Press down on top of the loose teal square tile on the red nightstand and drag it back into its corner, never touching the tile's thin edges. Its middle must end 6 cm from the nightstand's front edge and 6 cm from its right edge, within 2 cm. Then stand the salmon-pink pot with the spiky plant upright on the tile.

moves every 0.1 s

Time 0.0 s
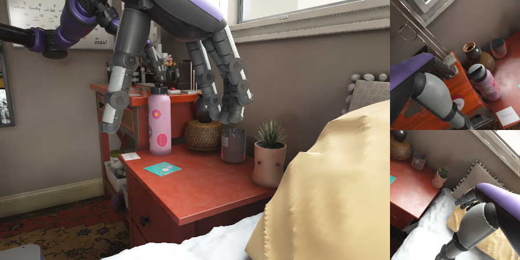C513 R491521363499600500587501549168t526481716i537682718m507683719r478684713l451681680e405424236 L442515538500600500413500450168t526519716i537318718m507317719r478316713l451319680e325475600

R498499498 L499499500
Rt512507502i501506498m500502500 L499499499
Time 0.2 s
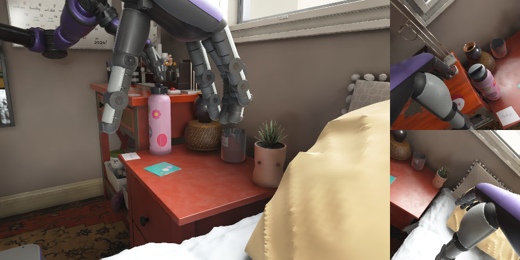C513 R491521363499600500587501549168t527482716i537683718m507683719r478684713l451681680e405423236 L442515538500600500413500450168t526519716i537318718m507317719r478316713l451319680e324475600

Rt564546501i503526488m500516498r499507498l499501499
Rt600598477i507551470m500540492r498521493l495508495
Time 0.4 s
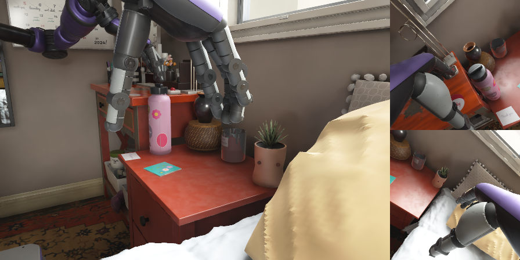C513 R491521363499600500587501549162t570507720i539697712m507694718r478688712l451679681e405424236 L442515538500600500413500450168t526519716i537318718m507317719r478316713l451319680e324475600

Rt586640441i508558458m500560479r494551474l489518488
Rt515648418i506539468m501562465r493551471l482532473
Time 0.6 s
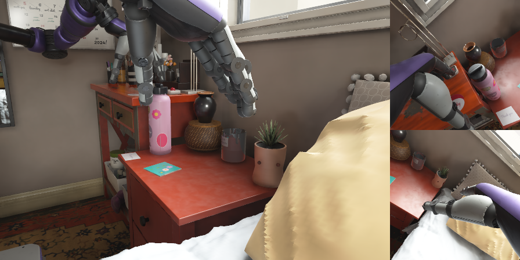C513 R491521363499600501587500549108t638603678i544738685m507738705r474723696l444691673e405424236 L442515538500600500413500450168t526519716i537318718m507317719r478316713l451319680e324475600

Rt468605437i503517482m501534477r494541470l484527474
Rt466549470i502508491m501518484r497519483l491515484
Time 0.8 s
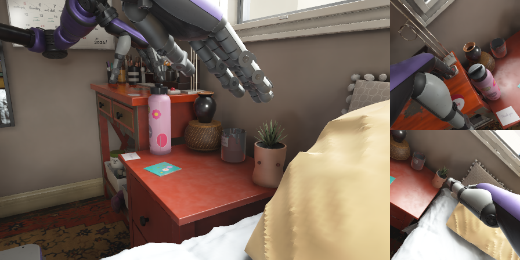C513 R491521363499600501587500549051t610674633i545742680m508761687r470747678l433707659e405423236 L442515538500600500413500450168t526519716i537318718m507317719r478316713l451319680e324475600

Rt481515492m500508491r499510489l496507491
Rt493504499l498505493
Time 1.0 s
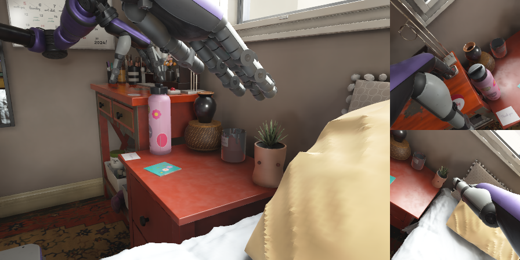C513 R491521363499600500587501549050t601680631i546745677m508766681r470752672l432708658e405423236 L442515538500600500413500450168t526519716i537318718m507317719r478316713l451319680e324475600

R498502502500498499500i500506493m500503496
R497507507500495499500t497501499
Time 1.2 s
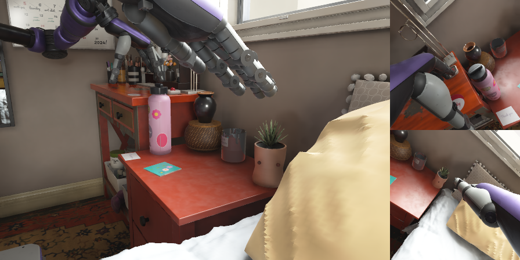C513 R491522364500600500586500551050t598681631i546747675m508768678r469754670l432709657e405424236 L442515538500600500413500450168t526519716i537318718m507317719r478316713l451319680e324475600

R495516516500492499500t501500499i500505494l499505494
R493524524500488498500t500500499i501505494
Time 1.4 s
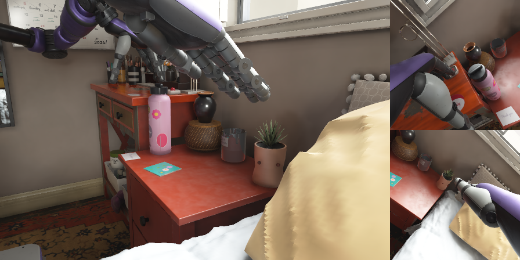C513 R490526368500600500582500557051t598682630i546749673m508768678r469754670l431710656e408429237 L442515538500600500413500450168t526519716i537318718m507317719r478316713l451319680e324475600

R492530528501485497500
R492531531502484497500i501504494l499504495
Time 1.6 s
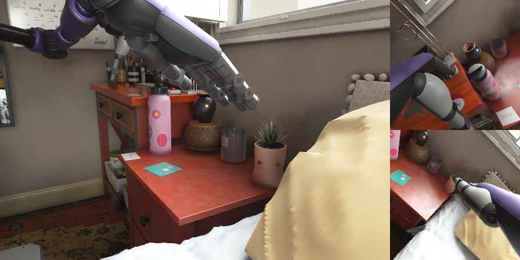C513 R489533375501600499575499566052t597682630i547752669m508768678r469754670l431711655e413442237 L442515538500600500413500450168t526519716i537318718m507317719r478316713l451319680e324476600

R491531534503484497500i500503495l499504495e523599516
R491533536503483496500l499504495
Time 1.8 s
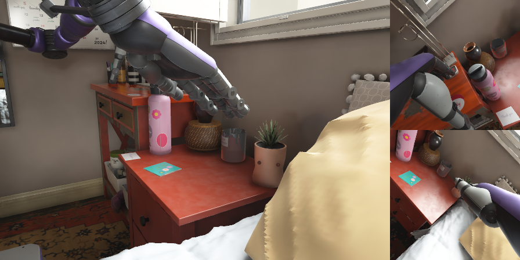C513 R487540383502600501566498575051t597682630i546750671m508768678r469754670l431711654e417459240 L442515538500600500413500450168t526519716i537318718m507317719r478316713l451319680e324476600

R491533538503482496500i500503496l499504495
R491534538502482496500l499504495
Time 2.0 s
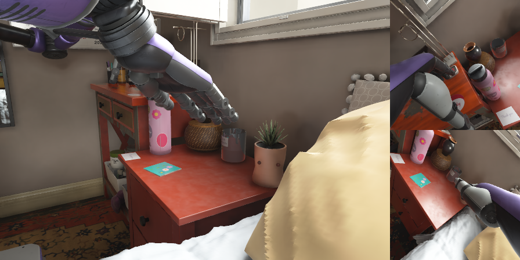C513 R486547391504600501555497584051t597682630i546750672m508768678r470754670l431712653e421475244 L442515538500600500413500450168t526519716i537318718m507317719r478316713l451319680e324476600

R491534538503482496500
R491534537503483496500l499505494
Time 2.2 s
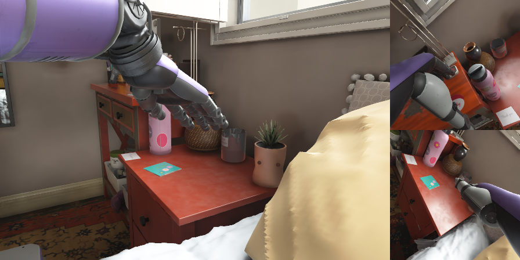C513 R484555399505600502542496591051t597682630i546750672m508768678r470754670l431714652e424488250 L442515538500600500413500450168t526519716i537318718m507317719r478316713l451319680e324476600

R491533537504483495500l499503496
R491533538504483495500l499503496
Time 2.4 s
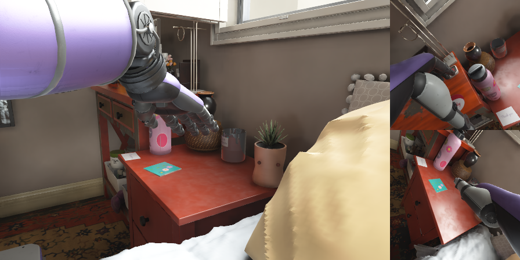C513 R482562407507600504529494596051t597682630i546750672m508768678r470754670l430715649e426497256 L442515538500600500413500450168t526519716i537318718m507317719r478316713l451319680e324475600

R492534538504483496500l499503496
R491535538504483496500l499503496
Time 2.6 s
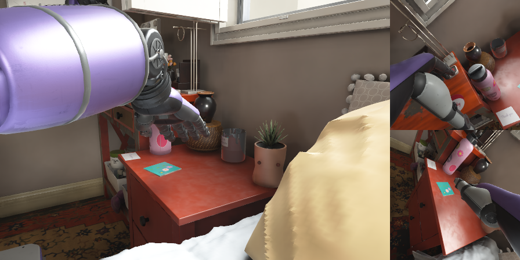C513 R481570416508600505515493599051t597682630i546750672m508768678r470754670l430717647e428506263 L442515538500600500413500450168t526519716i537318718m507317719r478316713l451319680e324476600

R492535538504484496500l500502496
R492535538504485496500l500500499
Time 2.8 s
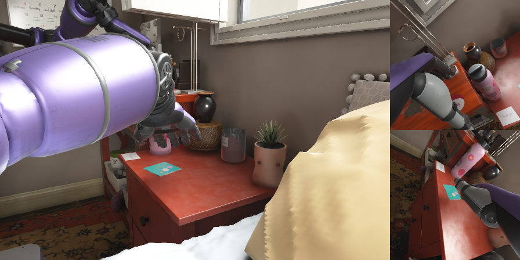C513 R479578424509599508502492600051t597682630i546750672m508768678r470754670l430717646e430513271 L442515538500600500413500450168t526519716i537318718m507317719r478316713l451319680e324476600

R492535537504488497500l501498503
R492534534503491497500l501497503
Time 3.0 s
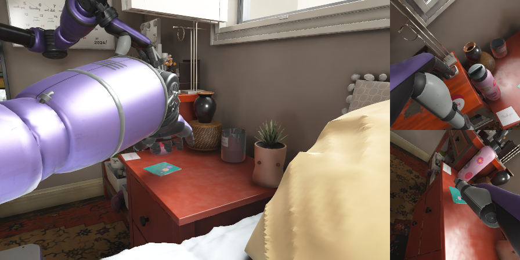C513 R478586432509599509492492599051t597682630i546750672m508768678r470754670l430717647e432519279 L442515538500600500413500450168t526519716i537318718m507317719r478316713l451319680e324476600

R493529529503494497500
R495520521503496497500
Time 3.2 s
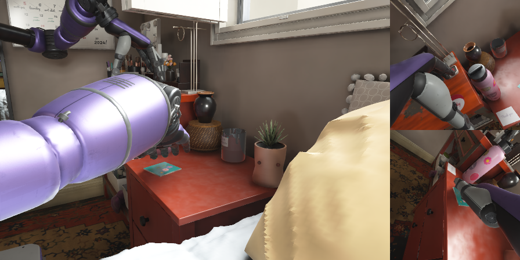C513 R477592438510599510487491599051t597682630i546750672m508768678r470754670l431714649e433524285 L442515538500600500413500450168t526519716i537318718m507317719r478316713l451319680e324476600

R497511512503498498500
hold
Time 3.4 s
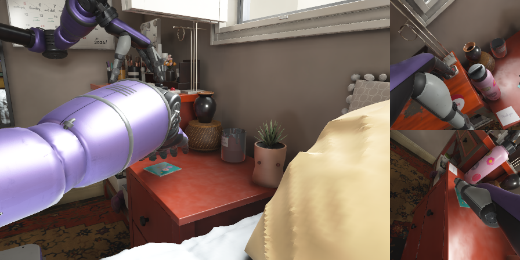C513 R476594440510599511485491598051t597682630i546750672m508768678r470754670l431714649e433526288 L442515538500600500413500450168t526519716i537318718m507317719r478316713l451319680e324475600

R499500500
hold
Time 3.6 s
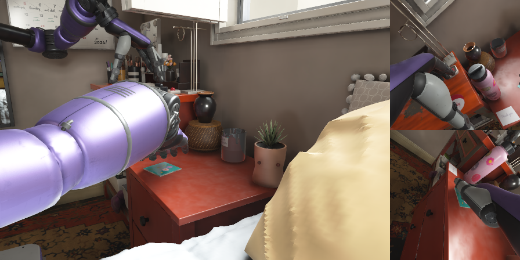C513 R476594440511599512486490598051t597682630i546750672m508768678r470754670l431714649e432526287 L442515538500600500413500450168t526519716i537318718m507317719r478316713l451319680e324475600

hold
hold
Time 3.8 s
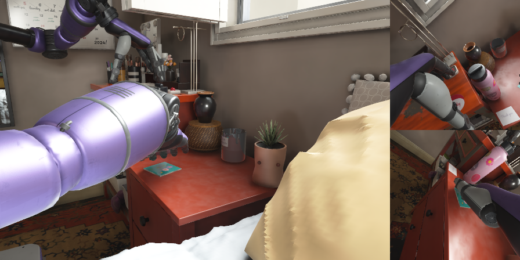C513 R476594440511599512486489598051t597682630i546750672m508768678r470754670l431714649e432527287 L442515538500600500413500450168t526519716i537318718m507317719r478316713l451319680e324475600

hold
R499498499
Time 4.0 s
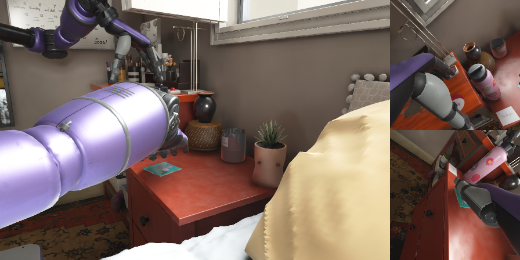C513 R476594440511599512486489598051t597682630i546750672m508768678r470754670l431714649e432527287 L442515538500600500413500450168t526519716i537318718m507317719r478316713l451319680e324475600

hold
hold
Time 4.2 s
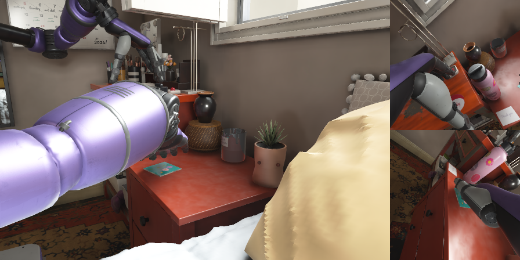C513 R476594440511599512486489598051t597682630i546750672m508768678r470754670l431714649e432526287 L442515538500600500413500450168t526519716i537318718m507317719r478316713l451319680e324475600

hold
R499504498
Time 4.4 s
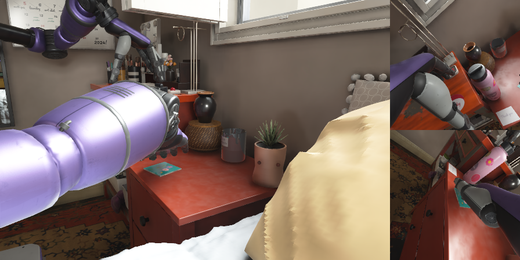C513 R476594440511599512486489598051t597682630i546750672m508768678r470754670l431714649e432526287 L442515538500600500413500450168t526519716i537318718m507317719r478316713l451319680e324475600

R499509497
R499513496
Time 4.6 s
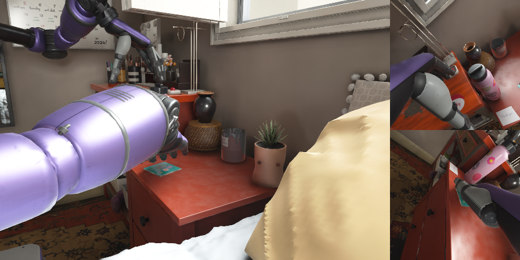C513 R476597439511599512486489598051t597682630i546750672m508768678r470754670l431715649e431527287 L442515538500600500413500450168t526519716i537318718m507317719r478316713l451319680e324475600

R499513497
R500513498
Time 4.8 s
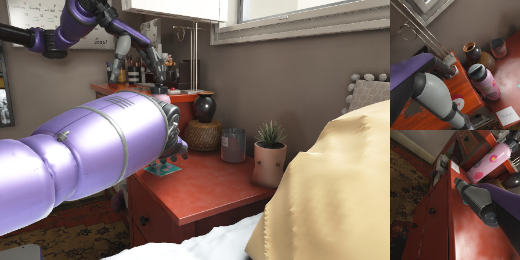C513 R476600439510599512486489598051t597682630i546750672m508768678r470754670l431715649e430528286 L442515538500600500413500450168t526519716i537318718m507317719r478316713l451319680e324475600

R500513499
R499513499i501501498
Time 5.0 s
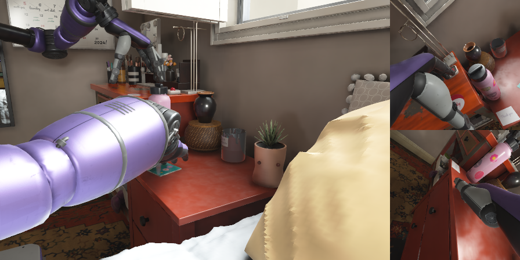C513 R476602439510598515486487598053t597682630i546752670m508770676r470754670l431715649e429528286 L442514538500600500413500450168t526519716i537318718m507317719r478316713l451319680e324475600

R499515498i501501498
R500513496i501501498m500498503
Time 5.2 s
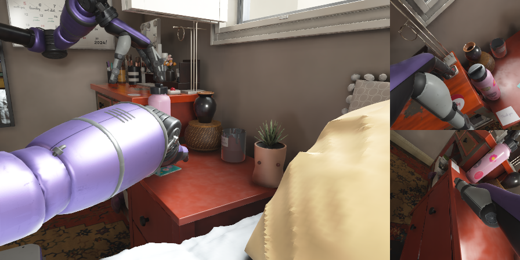C513 R476603439510598518486484598053t597682630i546752669m508770676r470754670l431715649e428529285 L442515538500600500413500450168t526519716i537318718m507317719r478316713l451319680e324475600

R501510493
R502507491i501501498
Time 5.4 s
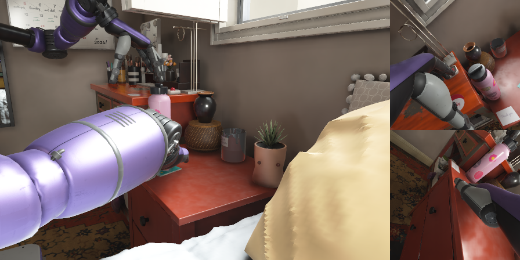C513 R477604439510598518486483598054t597682630i546753668m508772675r470754670l431715649e427529284 L442515538500600500413500450168t526519716i537318718m507317719r478316713l451319680e324476600

R502506490m500495506
R502506490i502499499
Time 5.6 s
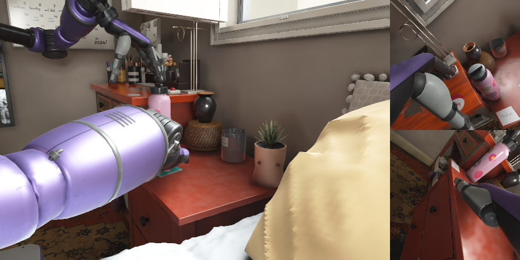C513 R477604437510598518486484598055t597682630i546753667m508772675r470754670l431715649e427529283 L442515538500600500413500450168t526519716i537318718m507317719r478316713l451319680e324476600

R503506490i502501497m500494507
R503505491i502501496m500493508
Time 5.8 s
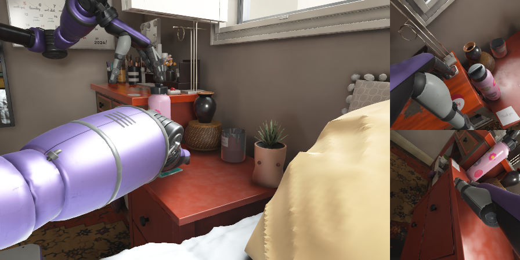C513 R478604435510598518486484598056t597682630i548755664m508773673r470754670l431715649e427528282 L442515538500600500413500450168t526519716i537318718m507317719r478316713l451319680e324476600

R502505491i501499498m499491510
R502504491i501500498m499490512
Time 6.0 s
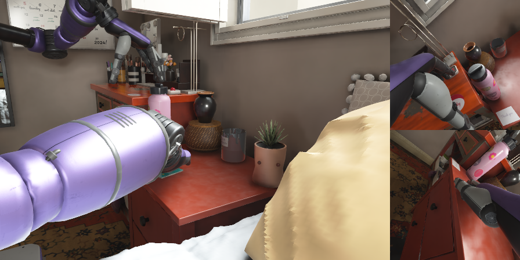C513 R478604434511598517486484598056t597682630i548754662m507773672r470754670l431715649e427528282 L442515538500600500413500450168t526519716i537318718m507317719r478316713l451319680e324475600

R502504491i500499499m500489513
R503504491i499496505m500488514
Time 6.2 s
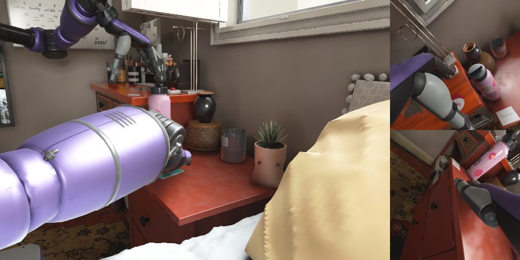C513 R479604433511598517486484598056t597682630i548754662m507773673r470754670l431715649e427527281 L442515538500600500413500450168t526519716i537318718m507317719r478316713l451319680e324475600

R503505491i498494510m500487514
R503505490i499498506m500487515
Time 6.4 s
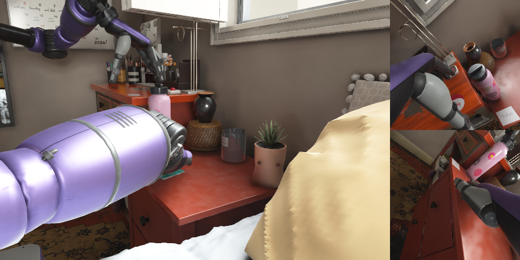C513 R480604432511598518485484598054t597682630i548753666m506771675r470754670l431715649e427526280 L442515538500600500413500450168t526519716i537318718m507317719r478316713l451319680e324475600

R502506490i499498505m501486515
R502507490m502487514
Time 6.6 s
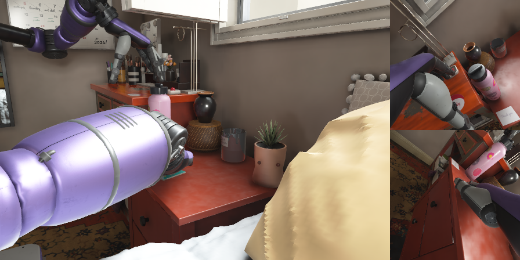C513 R481604430511598518486483598053t597682630i547753667m506770677r470754670l431715649e426526278 L442515538500600500413500450168t526519716i537318718m507317719r478316713l451319680e324475600

R502507491i499497504
R502507490i499497504
